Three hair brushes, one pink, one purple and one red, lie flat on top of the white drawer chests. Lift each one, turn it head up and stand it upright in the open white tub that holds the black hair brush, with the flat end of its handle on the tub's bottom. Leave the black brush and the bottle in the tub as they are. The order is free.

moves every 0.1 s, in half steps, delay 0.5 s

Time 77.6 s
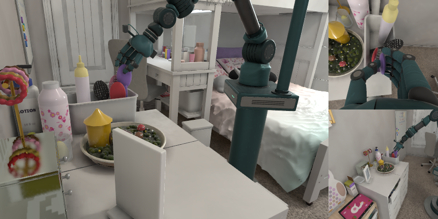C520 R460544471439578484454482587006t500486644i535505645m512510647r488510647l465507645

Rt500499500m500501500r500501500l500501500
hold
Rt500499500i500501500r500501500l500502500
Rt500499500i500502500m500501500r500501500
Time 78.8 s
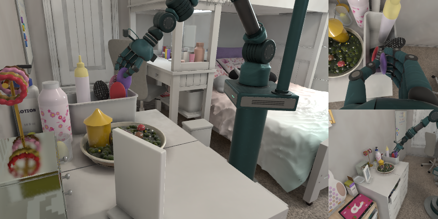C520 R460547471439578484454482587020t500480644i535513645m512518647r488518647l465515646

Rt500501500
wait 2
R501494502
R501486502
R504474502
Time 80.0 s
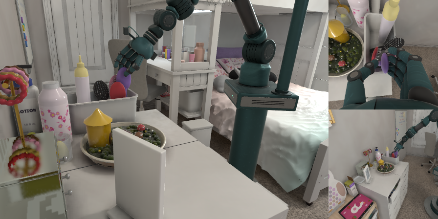C520 R461544471439578484454482587023t500478644i535519646m512519647r488519647l465519647

R563460517t500489500i500510500m500510500r500510500l500509500
R549470514t500492500l500506500
R531482508i500503500
R514492503
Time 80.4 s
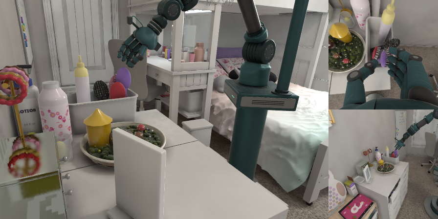C520 R467533473439578484454482587028t500476644i535522646m512522647r488522647l465522647

hold
hold
hold
R500500500
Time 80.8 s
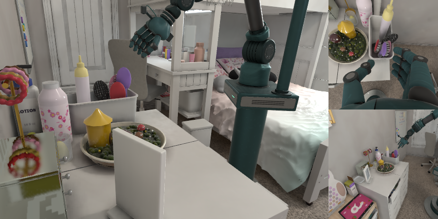C520 R478526476439577484454482587048t500467644i535532647m512532647r488532647l465532647

hold
hold
hold
hold
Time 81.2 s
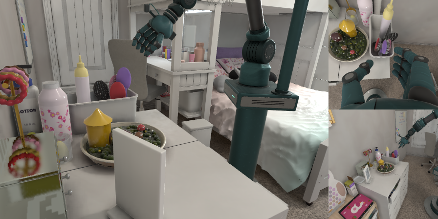C520 R479525477439578484454482587050t500465644i535533647m512533647r488533647l465532647

hold
hold
hold
hold
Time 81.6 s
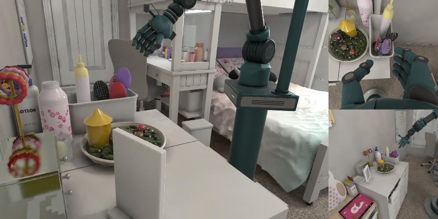C520 R479525477439578484454482587050t500465644i535533647m512533647r488533647l465532647

hold
hold
hold
hold
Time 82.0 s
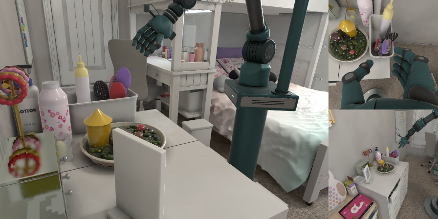C520 R479525477439578484454482587050t500465644i535533647m512533647r488533647l465532647

done
